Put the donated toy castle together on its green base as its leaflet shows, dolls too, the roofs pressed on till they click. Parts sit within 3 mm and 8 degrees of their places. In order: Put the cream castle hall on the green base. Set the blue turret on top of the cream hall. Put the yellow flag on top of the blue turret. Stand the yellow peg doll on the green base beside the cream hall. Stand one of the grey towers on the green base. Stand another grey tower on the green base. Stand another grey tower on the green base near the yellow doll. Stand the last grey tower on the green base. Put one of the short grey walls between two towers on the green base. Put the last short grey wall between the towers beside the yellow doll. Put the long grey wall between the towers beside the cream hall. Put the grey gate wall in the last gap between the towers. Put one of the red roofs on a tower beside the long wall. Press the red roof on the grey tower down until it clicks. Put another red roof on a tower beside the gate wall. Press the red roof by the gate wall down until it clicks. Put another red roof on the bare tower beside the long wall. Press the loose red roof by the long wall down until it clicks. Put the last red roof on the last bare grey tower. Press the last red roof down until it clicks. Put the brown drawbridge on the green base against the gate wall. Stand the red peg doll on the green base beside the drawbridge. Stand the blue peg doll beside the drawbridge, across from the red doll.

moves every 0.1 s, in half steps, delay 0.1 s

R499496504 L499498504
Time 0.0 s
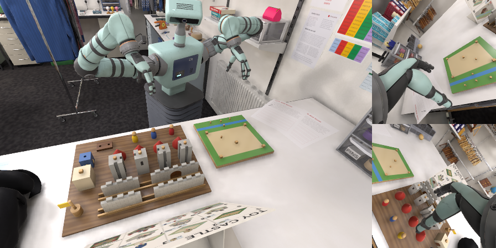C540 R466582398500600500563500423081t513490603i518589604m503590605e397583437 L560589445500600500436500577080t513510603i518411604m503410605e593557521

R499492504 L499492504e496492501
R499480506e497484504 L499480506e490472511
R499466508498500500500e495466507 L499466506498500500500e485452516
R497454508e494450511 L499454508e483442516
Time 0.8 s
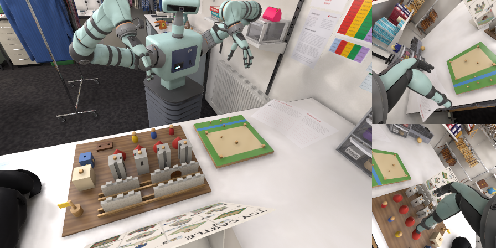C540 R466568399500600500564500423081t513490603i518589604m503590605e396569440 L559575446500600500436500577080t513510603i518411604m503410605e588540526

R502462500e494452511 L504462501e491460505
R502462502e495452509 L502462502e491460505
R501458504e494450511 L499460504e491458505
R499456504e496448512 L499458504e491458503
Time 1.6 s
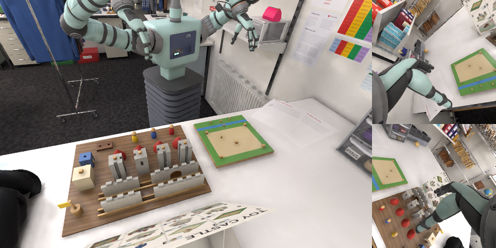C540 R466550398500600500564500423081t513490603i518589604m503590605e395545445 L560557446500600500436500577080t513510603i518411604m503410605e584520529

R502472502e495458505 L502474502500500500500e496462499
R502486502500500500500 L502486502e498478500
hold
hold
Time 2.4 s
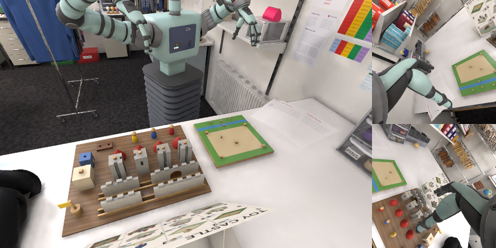C540 R466546398500600500563500423081t513490603i518589604m503590605e394536447 L560553445500600500436500577080t513510603i518411604m503410605e583513529

B506493520
B511487537
B515482551
B517479559
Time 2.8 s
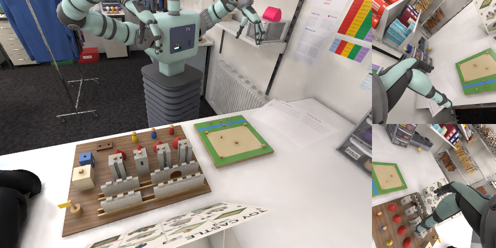C540 R474546395500600499568499427081t513490603i518589604m503590605e399536437 L565553448500600499432500573080t513510603i518411604m503410605e582513531

B518479559
B516481552
B511486539
B506493522
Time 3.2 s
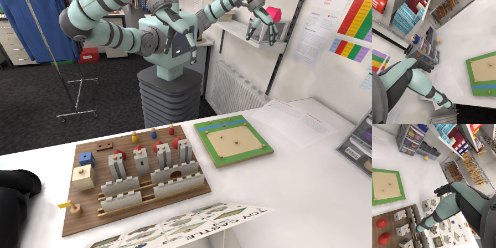C540 R499547379500600501580500441081t513490603i518589604m503590605e415536412 L579554448500600500420499559080t513510603i518411604m503410605e580513536

R496488520
hold
L497496507
hold
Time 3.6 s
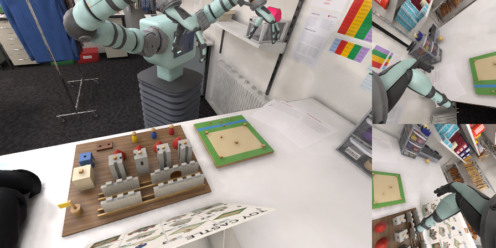C540 R503546381500600499582500443081t513490603i518589604m503590605e420536407 L580553452500600499418500557080t513510603i518411604m503410605e580512538

hold
hold
hold
hold
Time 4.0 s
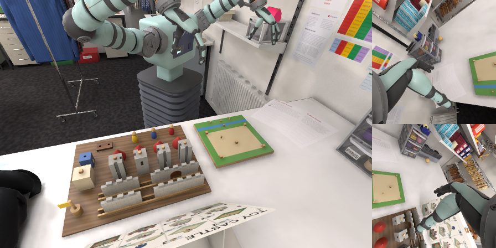C540 R503547379500600500582500443081t513490603i518589604m503590605e420536408 L580553450500600500418500557080t513510603i518411604m503410605e580513537

hold
hold
E490505
E465516
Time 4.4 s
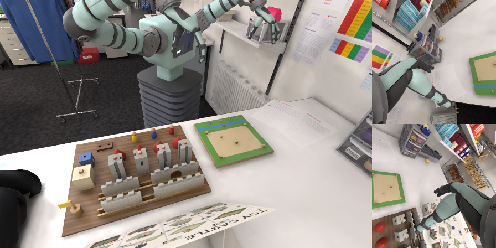C540 R503546380500600500582500443081t513490603i518589604m503590605e420536408 L580553451500600500418500557080t513510603i518411604m503410605e580513537

E437529
E419537
E422536
E446525
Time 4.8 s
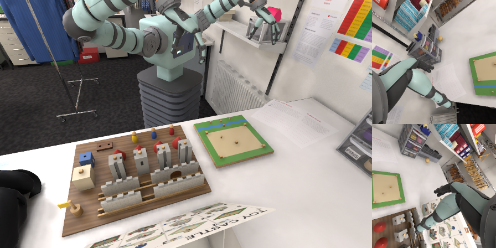C540 R503546379500600500582500442081t513490603i518589604m503590605e420536408 L580553450500600500418500557080t513510603i518411604m503410605e580513537

hold
hold
L500498502
hold
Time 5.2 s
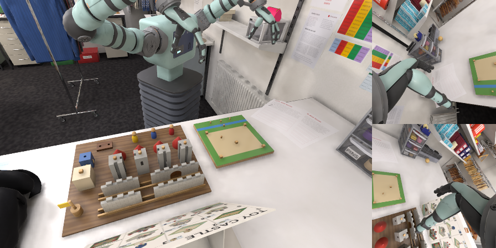C540 R503546380500600500582500443081t513490603i518589604m503590605e420536408 L580553451500600500418500557080t513510603i518411604m503410605e580513537

hold
hold
hold
R496498498
R486504478498502496500
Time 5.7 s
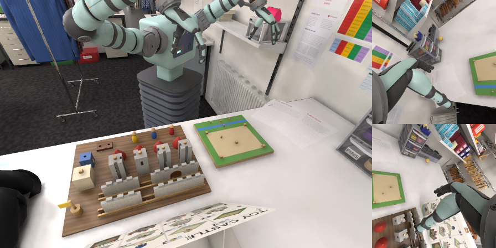C540 R503546379500600500582500443081t513490603i518589604m503590605e420536408 L580553451500600500418500557080t513510603i518411604m503410605e580513537

R469514448496504490500
R443530419494510488500e476582484
R413550395492518488500e464602494
R378574380492526488500e456620505
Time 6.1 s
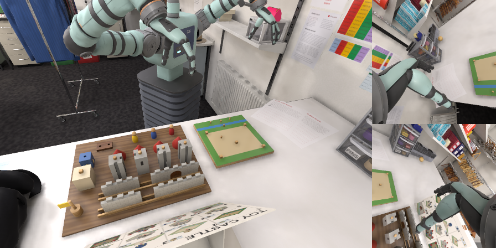C540 R494552365507600497578492438081t513490603i518589604m503590605e417547405 L581553451500600500418500557080t513510603i518411604m503410605e580513537

R342600384496536492500e456632519
R309624401500544500500e453632539
R289642431504548508500
R286642465508546512500
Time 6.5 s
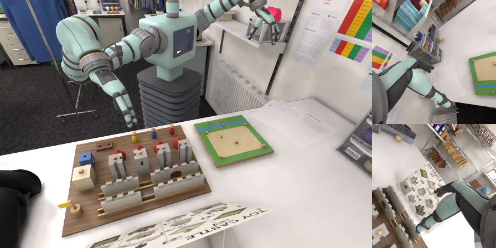C540 R458576341511599493558488419081t513490603i518589604m503590605e407575409 L580553450500600500418500557080t513510603i518411604m503410605e580513537

R308630497510542514500e465584568
R348604518510534514500e475562558
R402566521508522512500e485536538
R456526513504510508500e494514516
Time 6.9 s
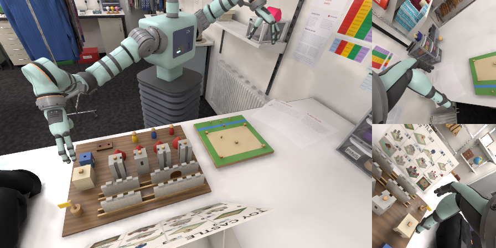C540 R420602340503600499534498406081t513490603i518589604m503590605e399594423 L580553451500600500418500557080t513510603i518411604m503410605e580513538

R488504506
hold
hold
hold
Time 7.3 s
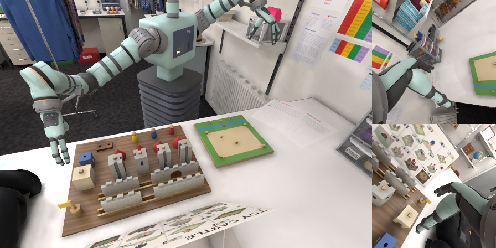C540 R417604341500600500532500405081t513490603i518589604m503590605e399596425 L580553451500600500418500557080t513510603i518411604m503410605e580513537

hold
hold
R500492506
R500492506
hold
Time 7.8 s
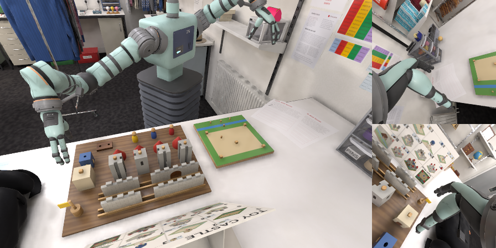C540 R417604341500600500532500405081t513490603i518589604m503590605e398596425 L580553451500600500418500557080t513510603i518411604m503410605e580513537

hold
R500508504t500505501i500495501m500495500
R500520504
R500540504t500504501i500495501m500495500
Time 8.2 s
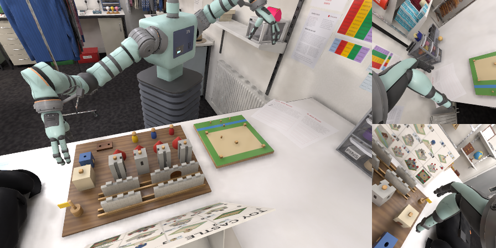C540 R417605341500600500532500405081t513492604i518586605m503587605e398597425 L580553451500600500418500557080t513510603i518411604m503410605e580513537

R500560504t500505501m500499500
R498570504t500510501i500495501m500498500
R498572504t500502500i500499500m500499500
R500562504t500504500i500497500m500497500e522540514
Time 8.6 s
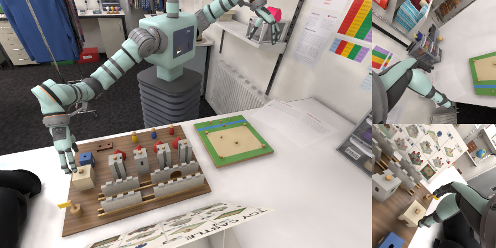C540 R416619342500600500532500405070t513500605i518581606m504584605e401604429 L580553451500600500418500557080t513510603i518411604m503410605e580513537

R500550504t500495499i500502499m500499500
R500532504
R500518504
hold
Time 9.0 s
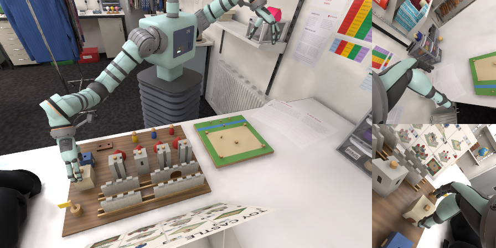C540 R416630342500600500532500405073t513497604i518582605m504582605e404610431 L580553451500600500418500557080t513510603i518411604m503410605e580513537

R500500504
hold
hold
R500504502t500504500i500496500m500497500
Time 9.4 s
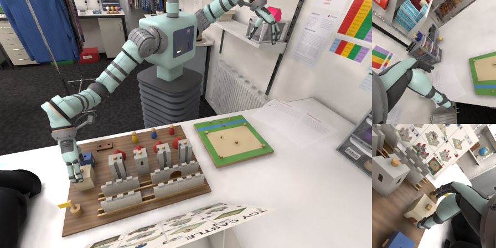C540 R417631342500600500532500405074t513496604i518582605m504582605e404611432 L580553451500600500418500557080t513510603i518411604m503410605e580513537

R500516502t500506500i500494500m500495500
R498528504i500494500m500495500
R498536504t500505500i500494500m500495500
R500528504t500506500i500494500m500495500
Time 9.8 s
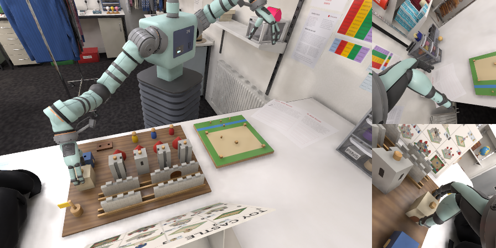C540 R416635342500600500532500405064t513501604i518577605m504578605e405613433 L580553451500600500418500557080t513510603i518411604m503410605e580513537

R500516502i500494500m500495500
R500506502t500505500i500494500m500495500
Rt500505500i500499500m500495500
R500496504t499500500m500495500
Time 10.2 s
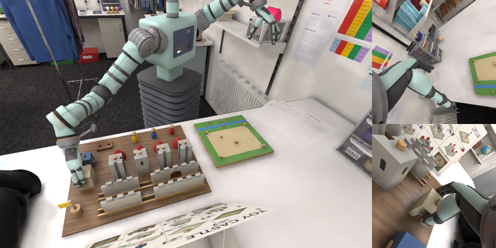C540 R416640342500600500532500405052t513507604i518571605m504571605e407615433 L580553451500600500418500557080t513510603i518411604m503410605e580513537

Rt500502500i500498500m500499500
Rt500506500i500495500
Rt501511500i500493500m500498500
Rt501513499i500493499m500497499
Ri500492499m500496499
R500494502
R500480502i500492500
R502462504
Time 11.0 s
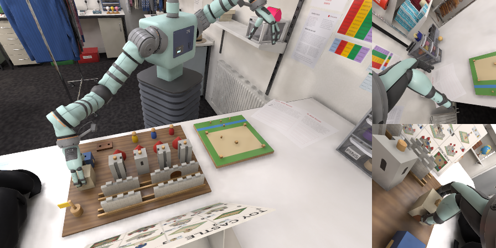C540 R416640342500600500532500405050t513508604i518570605m504570605e407615433 L580553451500600500418500557080t513510603i518411604m503410605e580513537

R504434504e488478486
R510410502e486466476
R526400500
R542400499
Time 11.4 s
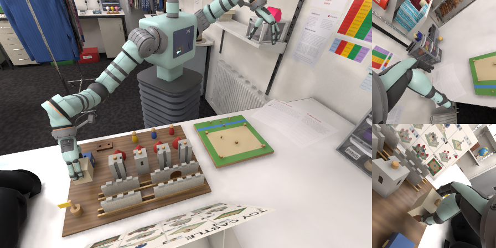C540 R417627342500600500532500405050t513508604i518570605m504570605e404610431 L580553451500600500418500557080t513510603i518411604m503410605e580513537

R562414497 L500498504
R580430497
R596450495
R604470493e529480456
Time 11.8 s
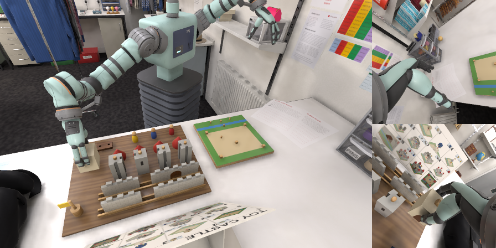C540 R431609341500600500532500405050t513508604i518570605m504570605e402600423 L580553451500600500418500557080t513510603i518411604m503410605e580513537

R606488493
R608498496
R608504498
R606510501e546498465
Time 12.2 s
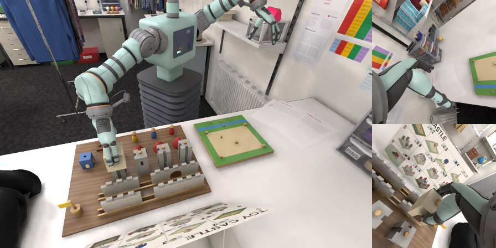C540 R454606339499600500532500405050t513508604i518570605m504570605e409595414 L580553450500600500418500557080t513510603i518411604m503410605e580513537

R606512507e550504467
R608512514e554502467
R608512520e556504469
R608510524e560506473
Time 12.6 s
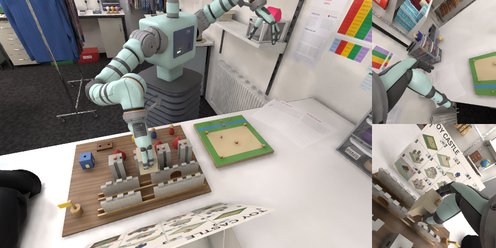C540 R478610339499600500532501405050t513508604i518570605m504570605e419595406 L580553451500600500418500557080t513510603i518411604m503410605e580513537

R606512531e562510477
R603510537e566514481
R601512545
R597512549
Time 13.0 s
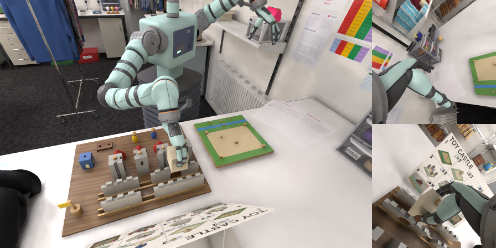C540 R501613345499600500532500405050t513508604i518570605m504570605e433596401 L580553451500600500418500557080t513510603i518411604m503410605e580513537

R593512555
R591510561
R587510567
R585510571
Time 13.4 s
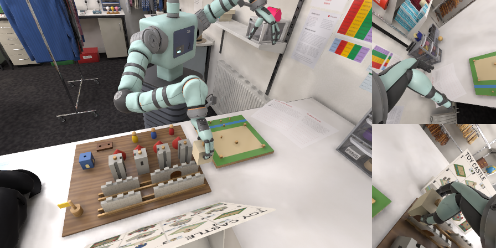C540 R522617356500600500532500405050t513508604i518570605m504570605e448600399 L580553451500600500418500557080t513510603i518411604m503410605e580513537

R581510573
R579510575
R577512577
R575514577
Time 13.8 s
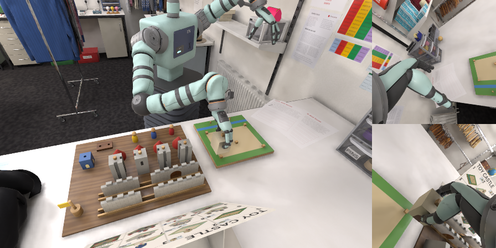C540 R540620372500600500532500405050t513508604i518570605m504570605e464604401 L580553451500600500418500557080t513510603i518411604m503410605e580513537

R575520577
R571524573
R557528561
R541532545
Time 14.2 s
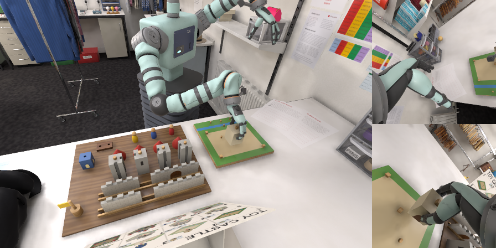C540 R557625388500600500532500405050t513508604i518570605m504570605e479608408 L580553451500600500418500557080t513510603i518411604m503410605e580513537

R522528524
R506520510
R498510502
hold
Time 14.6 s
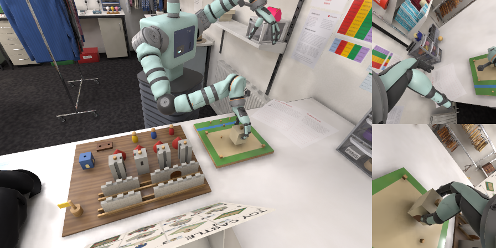C540 R563632394500600500532500405050t513508604i518570605m504570605e484610411 L581553451500600500418500557080t513510603i518411604m503410605e580512537

hold
hold
hold
R498500504
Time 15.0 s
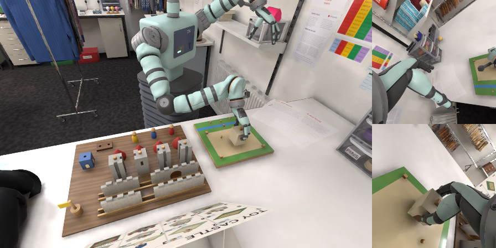C540 R563633393500600500532500405050t513508604i518570605m504570605e483610411 L580553451500600500418500557080t513510603i518411604m503410605e580513537

R498502504
R498504502
R498506502
R498508502
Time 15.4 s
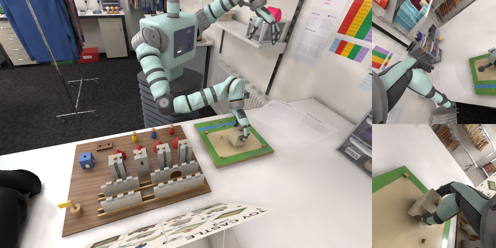C540 R563634394500600500532500405050t513508604i518570605m504570605e483611411 L580553451500600500418500557080t513510603i518411604m503410605e580513537

R498508502
R500506502
R500506502
hold
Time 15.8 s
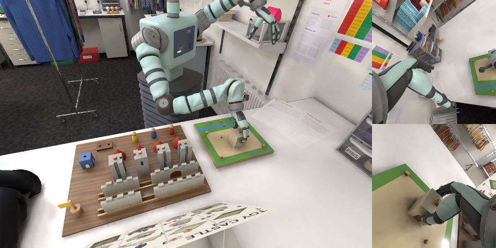C540 R563637393500600500532500405050t513508604i518570605m504570605e482611412 L580553451500600500418500557080t513510603i518411604m503410605e580513537

R498500504
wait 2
R500498502t500507500i499495500m500498500
R500496502t500501500i500499500m500499500
Rt500499500i500501500m500501500
R498496504t500499500i500502500m500502500
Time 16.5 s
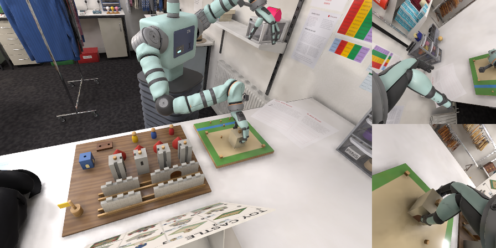C540 R563637393500600500532500405051t513507604i518571605m504571605e482611412 L580553451500600500418500557080t513510603i518411604m503410605e580513537

R498494504t500498500i500502500m500503500
R498490502t500498500i500503500m500503500
R500478502t500495500i500505500m500504500
R498462502
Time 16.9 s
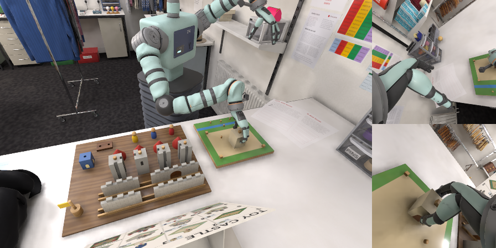C540 R563636393500600500532500405056t513505604i518573605m504574605e482612412 L580553451500600500418500557080t513510603i518411604m503410605e580513537

R492436498
R482418492t500499500m500501500e510480488
R464424477e492480480
R443440461e470486476
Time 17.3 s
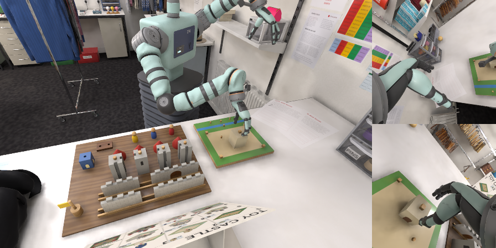C540 R560622392500600500532500405063t513501604i518577605m504577605e484609410 L580553451500600500418500557080t513510603i518411604m503410605e580513537

R425466451e442494473
R413488445
R407496443
R405498445
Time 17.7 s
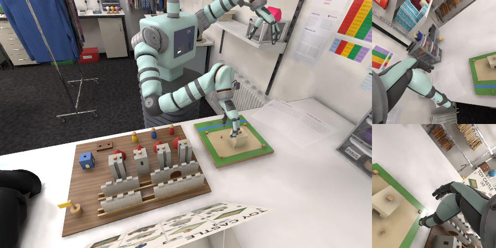C540 R543616380501600500532500405063t513501604i518577605m504577605e472607405 L580553451500600500418500557080t513510603i518411604m503410605e580513537

R405498451
R405498455
R403496457
R401496461
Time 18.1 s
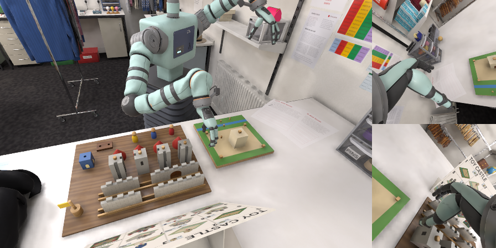C540 R522617368501600500532500405063t513501604i518577605m504577605e451606402 L580553451500600500418500557080t513510603i518411604m503410605e580513537

R398498467e416496519
R396498469e422500525
R396498473e424500531
R396498477e427500535
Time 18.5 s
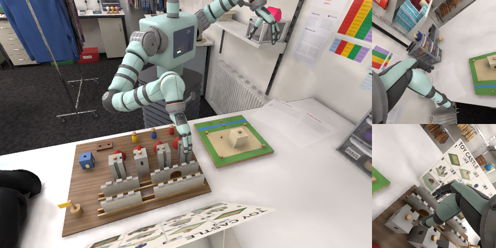C540 R499617360501600500532500405063t513501604i518577605m504577605e431605406 L580553451500600500418500557080t513510603i518411604m503410605e580513537

R394496483e433502539
R394498487e439506543
R392498490e445508547
R392498492e449508549
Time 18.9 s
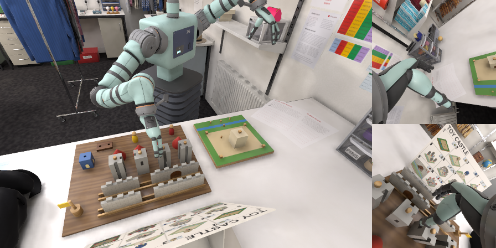C540 R476617356501600500532500405063t513501604i518577605m504577605e416606415 L580553451500600500418500557080t513510603i518411604m503410605e580513537

R392500498e455508549
R392500502e459508549
R392498506e463508549
R392498510e467506550
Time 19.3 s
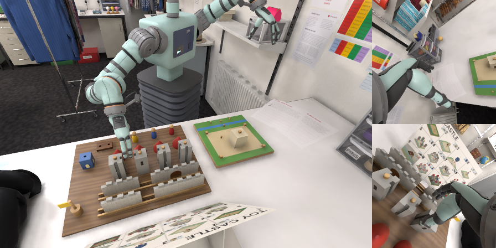C540 R452617355501600500532499405063t513501604i518577605m504577605e405608427 L580553451500600500418500557080t513510603i518411604m503410605e580513537

R392500514e471506548
R394500519e473504548
R396502523e475504546
R398508523e481504544
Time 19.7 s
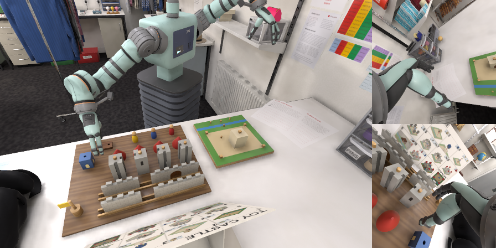C540 R428617358500600499532499405063t513501604i518577605m504577605e398609438 L580553451500600500418500557080t513510603i518411604m503410605e580513537

R412530521e495518540
R434552517e509530536
R460564511e520536526
R482562506e526536518
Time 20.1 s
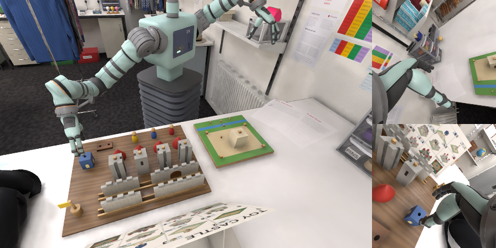C540 R411625361501600500532500405063t513501604i518577605m504577605e397613447 L580553451500600500418500557080t513510603i518411604m503410605e580513537

R496548504
R502528504
R502510502
R500500502
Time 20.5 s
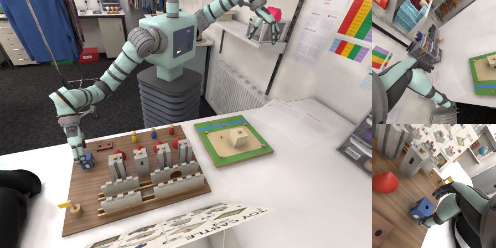C540 R409635362500600500532500405063t513501604i518577605m504577605e401619450 L580553451500600500418500557080t513510603i518411604m503410605e580513537

hold
hold
R502504502t500506500i500495500m500495500
R502514502
R500524502t500505500i500495500m500495500
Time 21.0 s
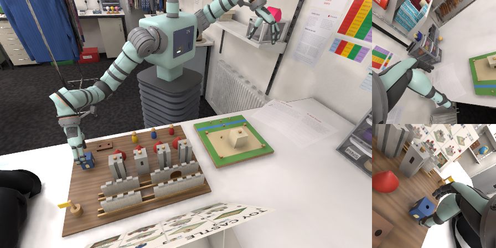C540 R409636362500600500532500405061t513502604i518576605m504576605e402619450 L580553451500600500418500557080t513510603i518411604m503410605e580513537

R500530502t500505500i500495500m500495500
R500522502t500505500i500495500m500495500
R500512504t500505500i500495500m500495500
R500504504t500504500i500495500m500495500
